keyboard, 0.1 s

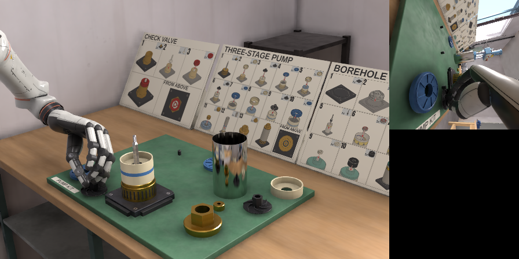R -274 544 1085, 14 74 -66, 98 -18 0, 10, tips 20 52 175, 30 87 179, 6 79 176, -18 79 173, -39 82 155. Base. Camera 594, -1 36 93, 100 4 0

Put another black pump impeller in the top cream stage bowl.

> x10
